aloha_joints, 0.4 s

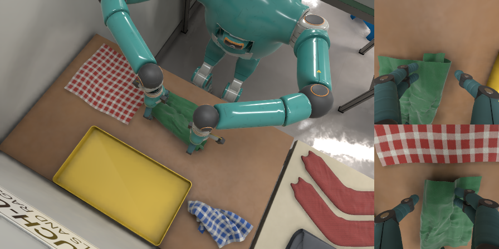R joints 131 59 -90 93 106 -83 -119, 553 -120 837, -1 1 -100, -100 1 1, 69, tips 0 -44 146, 12 42 147, -12 42 147. L joints 134 48 -94 80 -72 82 58, 589 73 839, 1 0 -100, 100 0 1, 71, tips 0 45 146, 12 -44 147, -12 -44 147. Torso joints 311. Base. Camera 823 101 1669, -31 -10 -95, -49 87 7
[2.342, 0.840, -1.640, 1.388, -1.259, 1.434, 1.006, 0.56, 0.000, 0.045, 0.146, 0.012, -0.044, 0.147, -0.012, -0.044, 0.147, 2.286, 1.030, -1.570, 1.621, 1.847, -1.452, -2.081, 0.55, 0.000, -0.044, 0.146, 0.012, 0.042, 0.147, -0.012, 0.042, 0.147, 0.311, 0.000, 0.000, 0.000]

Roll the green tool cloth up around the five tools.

[2.328, 0.837, -1.644, 1.393, -1.269, 1.419, 1.011, 0.55, 0.000, 0.044, 0.146, 0.012, -0.043, 0.147, -0.012, -0.043, 0.147, 2.273, 1.025, -1.573, 1.624, 1.828, -1.436, -2.076, 0.46, 0.000, -0.036, 0.145, 0.012, 0.035, 0.146, -0.012, 0.035, 0.146, 0.311, 0.000, 0.000, 0.000]
